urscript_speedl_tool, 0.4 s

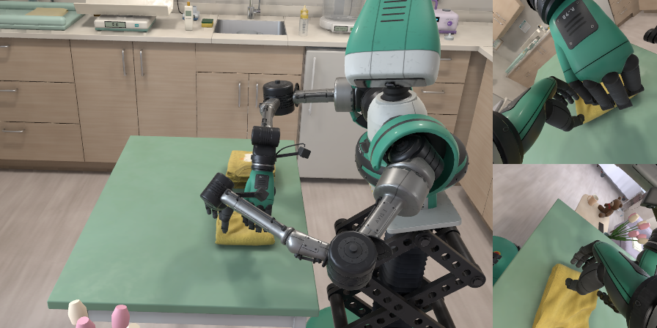R 67 776 1187, 0 98 18, -12 18 -98, 33, tips 14 23 125, 21 71 126, 4 71 126, -13 71 122, -28 74 109. L -35 781 1185, 0 98 18, 1 18 -98, 33, tips 15 -23 124, 21 -71 125, 4 -71 126, -12 -71 122, -28 -73 109. Base. Camera 850, 1 46 89, 100 -3 0

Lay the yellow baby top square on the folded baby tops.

speedl(in_tool([0.004, 0.012, 0.014, 0.06, 0.00, -0.02]), a=5) # right
rq_move(168) # right
set_thumb([0.000, 0.000, 0.000]) # right
set_index([0.000, 0.000, 0.000]) # right
set_middle([0.000, 0.000, 0.000]) # right
set_ring([0.000, 0.000, 0.000]) # right
set_little([0.000, 0.000, 0.000]) # right
speedl(in_tool([0.000, 0.013, 0.013, 0.06, 0.01, 0.00]), a=5) # left
rq_move(169) # left
set_thumb([0.000, 0.000, 0.000]) # left
set_index([0.000, 0.000, 0.000]) # left
set_middle([0.000, 0.000, 0.000]) # left
set_ring([0.000, 0.000, 0.000]) # left
set_little([0.000, 0.000, 0.000]) # left
set_base([0.000, 0.000, 0.000])
